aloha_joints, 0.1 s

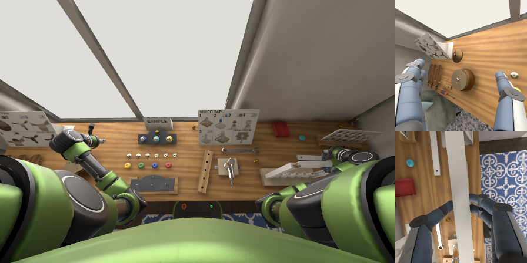R joints 66 6 116 31 -90 117, 343 -633 349, -3 -26 -96, -100 0 3, 22, tips 0 -19 144, 12 20 146, -12 20 146. L joints 48 3 115 18 -100 33, 482 589 356, 46 63 -63, 7 -73 -68, 126, tips 0 75 145, 12 -74 147, -12 -74 147. Torso joints 832. Base. Head 0 60. Camera 154 0 1041, 47 0 -88, 0 -100 0
[0.836, 0.058, 2.012, 0.318, -1.751, 0.576, 1.00, 0.000, 0.075, 0.145, 0.012, -0.074, 0.147, -0.012, -0.074, 0.147, 1.155, 0.098, 2.020, 0.533, -1.576, 2.042, 0.17, 0.000, -0.019, 0.144, 0.012, 0.020, 0.146, -0.012, 0.020, 0.146, 0.832, 0.000, 0.000, 0.000, 0.002, 1.048]

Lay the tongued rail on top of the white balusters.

[0.837, 0.057, 2.012, 0.318, -1.751, 0.576, 1.00, 0.000, 0.075, 0.145, 0.012, -0.074, 0.147, -0.012, -0.074, 0.147, 1.156, 0.087, 2.012, 0.538, -1.553, 2.029, 0.05, 0.000, 0.004, 0.134, 0.012, -0.002, 0.137, -0.012, -0.003, 0.136, 0.832, 0.000, 0.000, 0.000, 0.002, 1.048]
